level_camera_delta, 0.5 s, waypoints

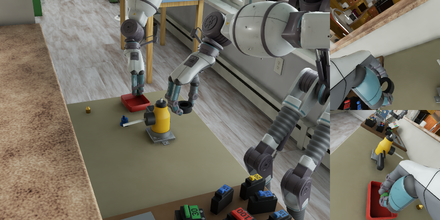R -93 748 1458, 0 100 -6, 6 -6 -100, 5, tips 21 43 153, 33 66 155, 8 71 154. L 73 581 1043, 1 100 0, 74 0 68, 42, tips 21 -24 153, 30 -87 155, 6 -86 155. Base. Camera 813, 2 50 87, 100 -3 0

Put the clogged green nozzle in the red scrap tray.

R503528497500500500495t503523492i497489496m500487494 L500500500500500500485t502477495i499515496m500509496 B500500500
